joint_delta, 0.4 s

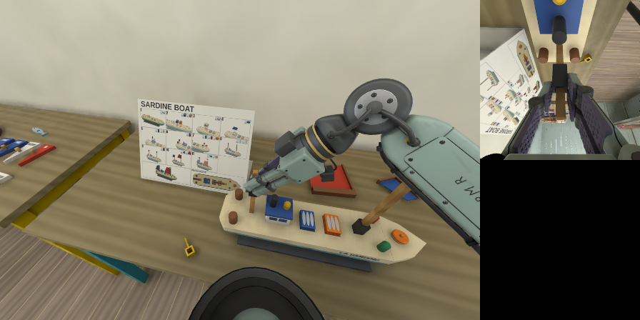R joints 89 96 -54 133 -36 82 143, 485 31 1025, -2 61 -79, -100 -1 1, 21. Torso joints 600. Base. Head 12 44. Camera 236 17 1333, 70 15 -70, 21 -98 0

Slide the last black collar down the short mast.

R521449416558418466482479 B500500500
